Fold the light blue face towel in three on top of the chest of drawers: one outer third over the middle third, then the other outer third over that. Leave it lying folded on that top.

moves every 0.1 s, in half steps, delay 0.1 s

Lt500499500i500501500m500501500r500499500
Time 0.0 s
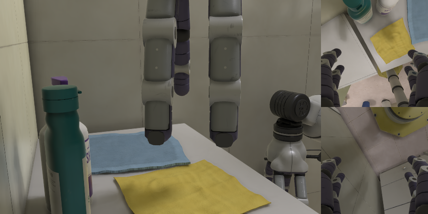C512 R593636483500600500485500401202t529383735i529616735m471616735r471384735e696587528 L510518349500600500515500599202t529617735i529383735m471383735r471617735e560451243

L500500502t500488500i500512500m500512500r500488500
L499498506500502500500r500488500
L499496515500506500500t500490500i500511500m500511500r500489500
L497496523500510500500t500494500i500511500m500511500r500489500
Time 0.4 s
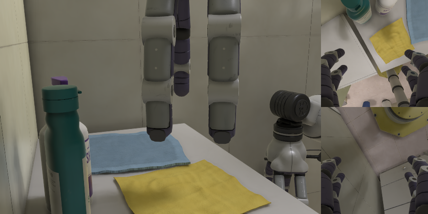C512 R593636483500600500485500401202t529383735i529616735m471616735r471384735e696587528 L510518350500600500516500599184t529605735i529395735m471395735r471605735e559451243

L498494533500514500500t500495500i500511500m500511500r500489500
L498492544500518500500t500495500i500511500m500511500r500489500
L499492556500522500500t500493500i500511500m500511500r500489500
L499494566500526500500t500492500i500511500m500511500r500489500
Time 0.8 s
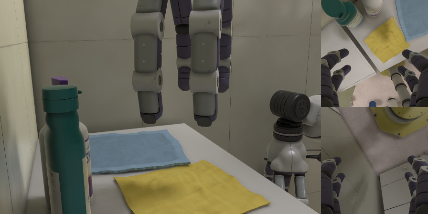C512 R593636483500600500485500401202t529383735i529616735m471616735r471384735e695587528 L510517358500600500528500596164t529598735i529408735m471408735r471592735e556450249

L498496570500528502500t500492500i500511500m500511500r500489500
L498498572500530502500t500491500i500511500m500511500r500489500e471490560
L499498574500530502500t500491500i500511500m500511500r500489500
L497500577502530501500t500491500i500511500m500511500r500489500
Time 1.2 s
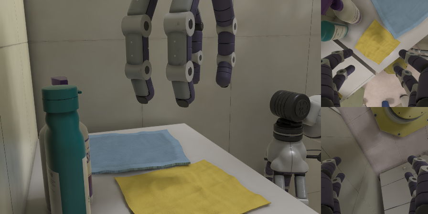C512 R593636482500600500485500401202t529383735i529616735m471616735r471384735e695588528 L509516373500600499549501587138t529586735i529422735m471422735r471578735e549449262

L497502575502530501500t500491500i500512500m500512500r500488500
L499504574502530501500t500490500i500512500m500512500r500488500
L499508576502530501500t500490500i500512500m500512500r500488500
L499512574502530501500t500490500i500512500m500512500r500488500
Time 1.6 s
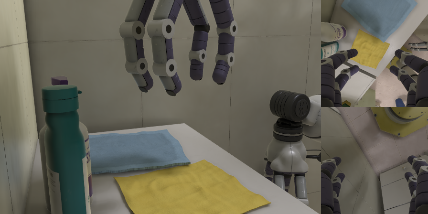C512 R593636483500600500485500401202t529383735i529616735m471616735r471384735e695588528 L509516390501600499569500573111t529574735i529437735m471437735r471563735e543449277

L497514573502528501500t500489500i500512500m500512500r500488500
L497516573502530501500t500489500i500512500m500512500r500488500
L496520571500530502500t500488500i500512500m500512500r500488500e488500562
L496524571501530504500t500488500i500513500m500513500r500487500e489506560
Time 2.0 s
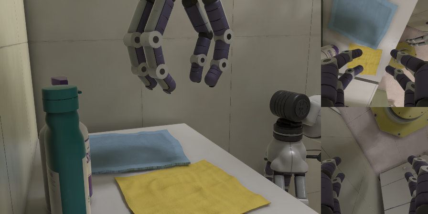C512 R593636483500600500485500401202t529383735i529616735m471616735r471384735e695588528 L509519407501600499584499555082t529560735i529452735m471452735r471548735e538451292

L494526569503528503500t500488500i500512500m500512500r500488500e491512558
L492532563503528503500t500487500i500506500m500506500r500494500
L491536558502528501500t500487500i500504500m500504500r500496500
L491538549502526501500t500498499i500503499m500503499r500497499
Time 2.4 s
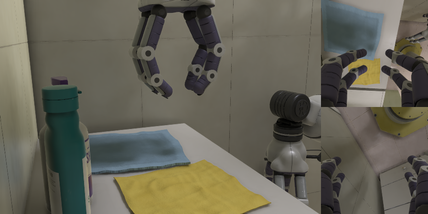C512 R593636483500600500485500401202t529383735i529616735m471616735r471384735e695588528 L507526422501600499594499534054t529543735i529464735m471464735r471536735e536453307

L491536539503522503500t500493497i500513496m500513496r500487496
L490536527503518503500t500499500i500501500m500501500r500499500
L492532518502512501500t500491499i500507498m500507498r500493498
L493528512502506501500t500487497i500513496m500514496r500487496
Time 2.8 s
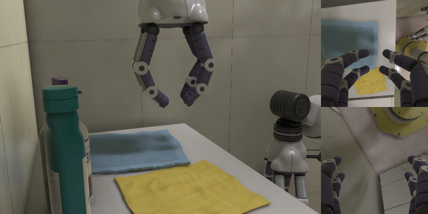C512 R593636483500600500485500401202t529383735i529616735m471616735r471384735e695587528 L505534430501600499598499518041t529537734i529470733m471470733r471530733e536457316

L494518508t500499500i500495501m500495501r500505501
L497510505t500504502
L498506500
Lt500502501
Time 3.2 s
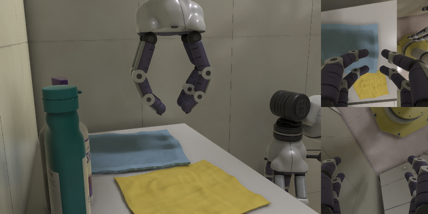C512 R593636483500600500485500401202t529383735i529616735m471616735r471384735e696587528 L504537432500600500599500517040t529534734i529468734m471468734r471532734e535459318

hold
hold
L498512499
L497526497
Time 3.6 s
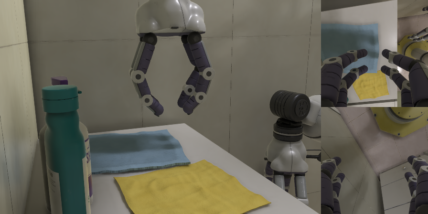C512 R593636483500600500485500401202t529383735i529616735m471616735r471384735e696587528 L504538431500600500599500517043t529535734i529466734m471466734r471534734e535459318

L497544495
L496556493
L496562493500502502500
L497558495
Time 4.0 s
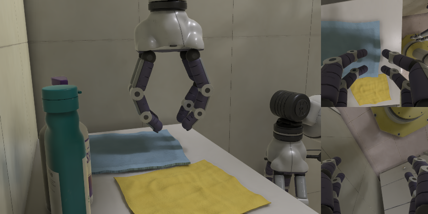C512 R593636483500600500485500401202t529383735i529616735m471616735r471384735e696587528 L503548430500600500599500517043t529535734i529466734m471466734r471534734e535464317

L500548498
L500538498
L500524500
L500514500
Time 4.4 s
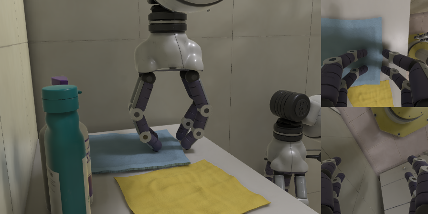C512 R593636483500600500485500401202t529383735i529616735m471616735r471384735e696587528 L503558429500600500599500516043t529535734i529466734m471466734r471534734e535470316

L500506500
Li500499501
Lm500499501
Li500498501
Lm500498501
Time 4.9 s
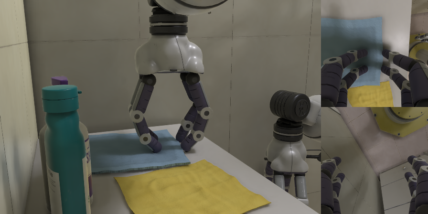C512 R593636483500600500485500401202t529383735i529616735m471616735r471384735e696587528 L503559430499600500599501516043t529535735i529466734m471466734r471534734e535470316

L500506500501500496500m500498501
Li500499501m500499501
Lt500496499i500504499m500505499r500495499
L500506500500498498500t500493498i500510498m500510498r500490498
Lt500491497i500513496m500513496r500487496
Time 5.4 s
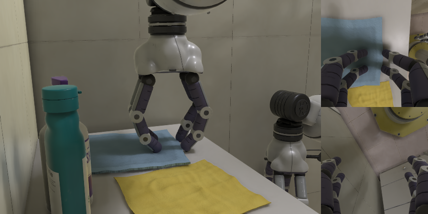C512 R593636483500600500485500401202t529383735i529616735m471616735r471384735e696587528 L503558429500600500599500516041t529534734i529467734m471467734r471534734e535471316

Lt500492498i500511497m500511497r500489497
L502504500t500494499i500508498m500508498r500493498
L500504500t500496500r500495500
L500504500t500496500i500504500m500504500r500496500
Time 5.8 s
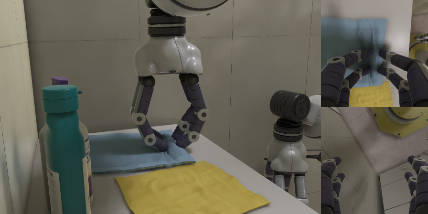C512 R593636483500600500485500401202t529383735i529616735m471616735r471384735e696587528 L503559429500600500599500517018t529523732i529480730m471480730r471520731e535471316

L500504500i500502501m500502501r500498500
Lt500500501i500499502m500499502r500501501
L502506500i500497502m500497502r500503502
Lt500502501i500496502m500496502r500504502
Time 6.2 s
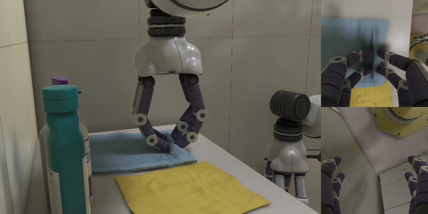C512 R593636483500600500485500401202t529383735i529616735m471616735r471384735e696587528 L503559430500600500599500517012t529521732i529483731m471483731r471518731e535471316

Lt500502501i500496502m500496502
Li500495502m500496502r500503501
Lt500500502i500496504m500496504r500501502
Lt500500501i500498502m500498502r500499501
Lt500496499i500504500m500503500r500492498
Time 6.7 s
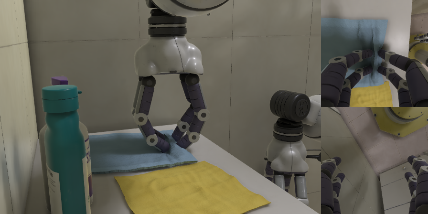C512 R593636483500600500485500401202t529383735i529616735m471616735r471384735e696587528 L503559430500600500599500517014t529522733i529482732m471482732r471522733e535471316

L498508500t500492497i500509497m500508497r500487495
Lm500508498
Lm500507499r500493498
Lt500496499i500505499m500507499r500493498
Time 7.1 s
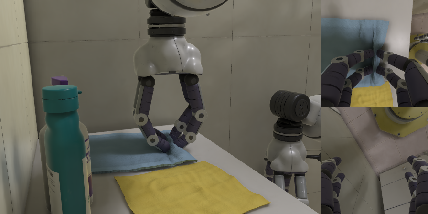C512 R593636483500600500485500401202t529383735i529616735m471616735r471384735e696587528 L503559430500600500599500517003t529516732i529487731m471486731r471515732e535471316

hold
Li500506498r500491497
L502508500t500496499i500507498m500507498
hold
L502506500t500495499
Lm500508498r500491497
Lr500490497
Lt500495498i500508497m500509497
hold
Lt500494498r500490496
hold
L506502501500502498500
L515496503
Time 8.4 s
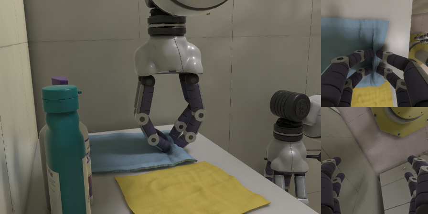C512 R593636483500600500485500401202t529383735i529616735m471616735r471384735e696587528 L503559430500600500599500517002t529515733i529487732m471486732r471515733e535471316

L528484504i500509497
L534468504
L515452503r500489496
L489442498m500510497
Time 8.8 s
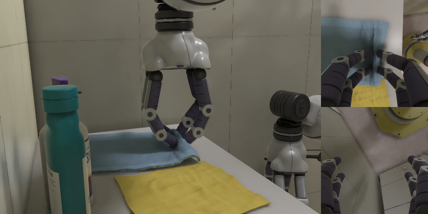C512 R593636483500600500485500401202t529383735i529616735m471616735r471384735e696588528 L508555430500600500599500516002t529515733i529487732m471486732r471515733e535469315

L468444495
L457446494
L454450494i500509497
L455458492
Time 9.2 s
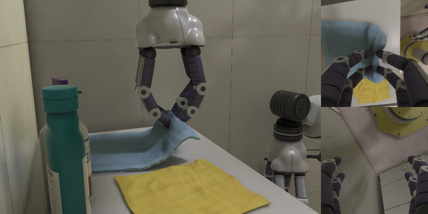C512 R593636483500600500485500401202t529383735i529616735m471616735r471384735e696587528 L502543430501600500599499516002t529515733i529487732m471487733r471515733e535463316

L457488494
L466524496
L479554497
L491564498t500493497
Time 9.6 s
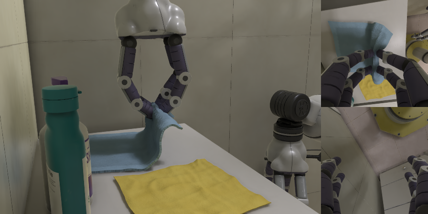C512 R593636483500600500485500401202t529383735i529616735m471616735r471384735e696587528 L494540428502600500599498516002t529515733i529488732m471487733r471515733e535462319

L500558500
L502548500
L502532500
L502520500
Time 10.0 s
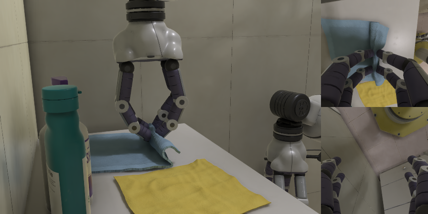C512 R593636483500600500485500401202t529383735i529616735m471616735r471384735e696588528 L492553428502600500599498516002t529515733i529487732m471487733r471515733e535468319

hold
hold
L502500500
hold
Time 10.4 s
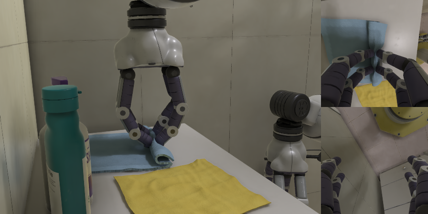C512 R593636483500600500485500401202t529383735i529616735m471616735r471384735e696587528 L493555428501600500599499516002t529515733i529487732m471487733r471515733e535469318

hold
hold
L498500499500500502500t500494498i500508497m500508497r500490496
L496502499t500500499i500500499m500501499r500497498
L494502499t500508501i500490502m500491502r500508501
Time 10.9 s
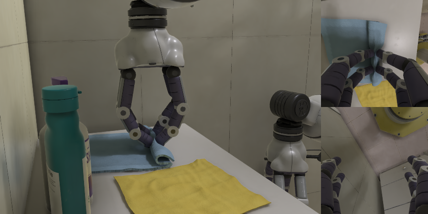C512 R593636483500600500485500401202t529383735i529616735m471616735r471384735e696587528 L493555428500600500599500516002t529515733i529487732m471487733r471515733e535469318

L492500500t500508501i500489502m500490502r500508501
L485500497t500514501i500481502m500482501r500517501
L476500495t500506501i500492501m500492501r500508501
L470500495t500510500i500490500m500489500r500511500
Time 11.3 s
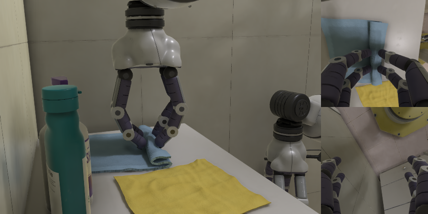C512 R593636483500600500485500401202t529383735i529616735m471616735r471384735e696587528 L490555428500600500599500516024t529525734i529475734m471475734r471524734e535469318

L466500496m500494500r500506500
L464500494
L464500494
L459500493
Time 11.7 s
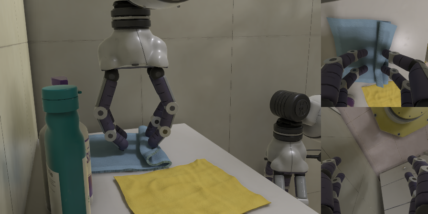C512 R593636483500600500485500401202t529383735i529616735m471616735r471384735e696587528 L483555426501600500599499516043t529535734i529466734m471465734r471535735e535469321

L457500494
L453500493499498504500
L451498491
L447492492
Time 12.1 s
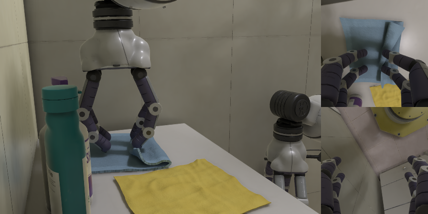C512 R593636483500600500485500401202t529383735i529616735m471616735r471384735e695587528 L474555425501600500599499516044t529535734i529466734m471465734r471535735e536469325

L444484490
L444470490
L451456491
L459448493
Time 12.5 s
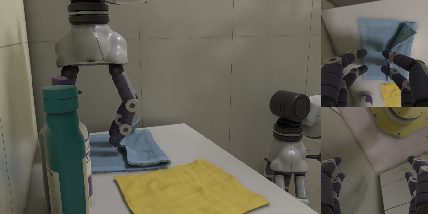C512 R593636483500600500485500401202t529383735i529616735m471616735r471384735e695588528 L462552423501600500599499517044t529535734i529466734m471465734r471535735e536467332

L466446496
L479458497
L489476498
L496488499
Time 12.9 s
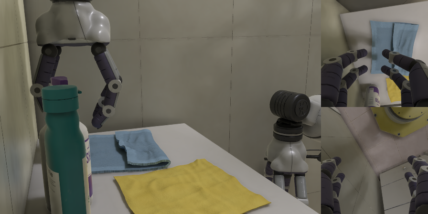C512 R593636483500600500485500401202t529383735i529616735m471616735r471384735e695587528 L455541421501600500599499517044t529535734i529465734m471465734r471535735e537461337

hold
hold
hold
L505510503
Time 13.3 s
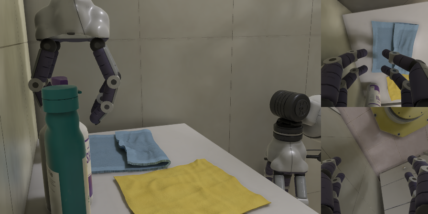C512 R593636483500600500485500401202t529383735i529616735m471616735r471384735e696587529 L454539421500600500599500517044t529535734i529465734m471465734r471535735e537460337

L511520504500502500500
L515538505
L518548506
L518552506501502498500
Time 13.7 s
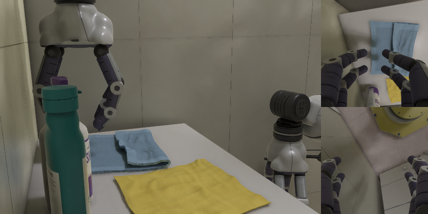C512 R593636483500600500485500401202t529383735i529616735m471616735r471384735e696587529 L456544422499600500599501516044t529535734i529465734m471465734r471535735e537463336

L511550504
L506546501
L502534500
L502522500
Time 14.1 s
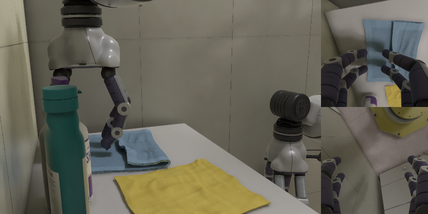C512 R593636483500600500485500401202t529383735i529616735m471616735r471384735e696587529 L459555423500600500599500515044t529535734i529465734m471465734r471535735e537469334

L500512500
L500506500
hold
hold
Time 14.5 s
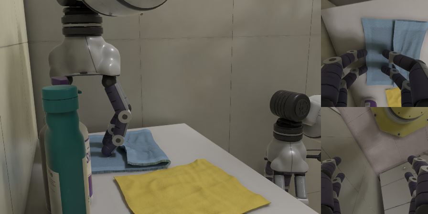C512 R593636483500600500485500401202t529383735i529616735m471616735r471384735e696587529 L459558423501600500599499515044t529535734i529465734m471465734r471535734e537470334

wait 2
L500504500499500502500
L500506500
L500506500
Lt500499500i500502500m500502500r500498500
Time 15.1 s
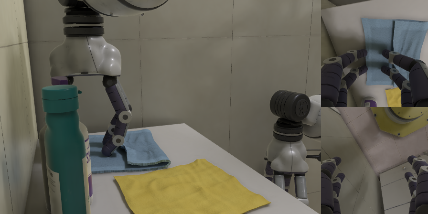C512 R593636483500600500485500401202t529383735i529616735m471616735r471384735e696587529 L459558423500600500599500515044t529535734i529465734m471465734r471535734e537470334

Lt500495499i500507498m500508498r500493498
L500508500t500492498i500512497m500513497r500488497
Lt500491497i500513496m500513496r500487496
Lt500493499i500510498m500509498r500490498
Lt500495500i500506499m500506499r500493499
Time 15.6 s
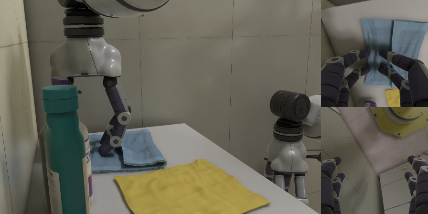C512 R593636483500600500485500401202t529383735i529616735m471616735r471384735e696587528 L459559423500600500599500515025t529527732i529476732m471476732r471524731e537471334

L498504499t500496500i500504499m500505499
L498506499t500496500i500504500r500496500
Lt500499501i500501501m500500501r500500501
L500506498t500501501i500498502m500497502r500502502
